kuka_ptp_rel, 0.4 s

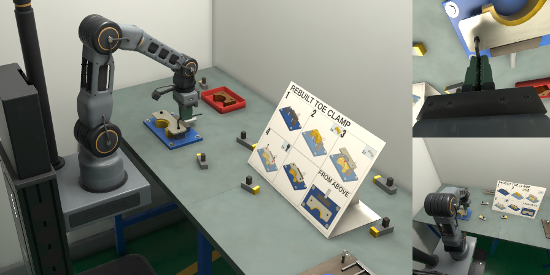R joints -9 2 125 0 52 13, 395 54 93, 2 0 -100, 7 100 1, 4. Torso joints 429. Base. Camera -365 -1397 985, 43 74 -51, 86 -50 0

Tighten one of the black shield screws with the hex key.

PTP_REL {A1 1.29, A2 -0.06, A3 0.06, A4 0.04, A5 0.42, A6 11.83}
GRIP(0.4)
